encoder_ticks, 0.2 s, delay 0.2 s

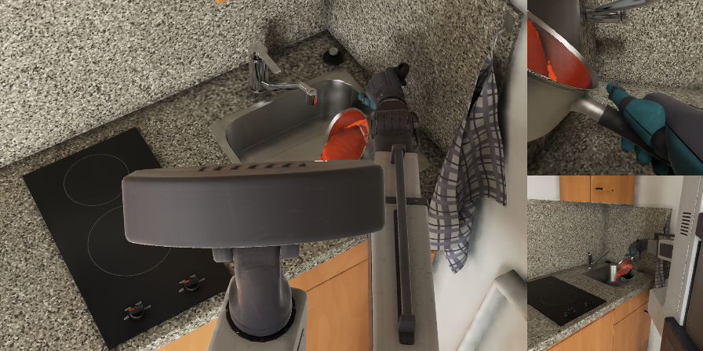R joints -10 84 101 -8 -16 -50, 817 115 283, 69 -42 -59, 61 78 15, 0, tips 64 96 79, 21 36 74, 5 31 68, -11 28 62, -27 35 66. Torso joints 692. Camera -399 53 1541, 59 18 -79, 26 -97 -3
1929,2998,101,1959,1865,1474,0,64,96,79,21,36,74,5,31,68,-11,28,62,-27,35,66,692

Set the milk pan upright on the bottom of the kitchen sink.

1881,2985,97,1423,1867,1898,0,64,95,80,22,36,68,5,32,62,-11,29,57,-27,35,64,692
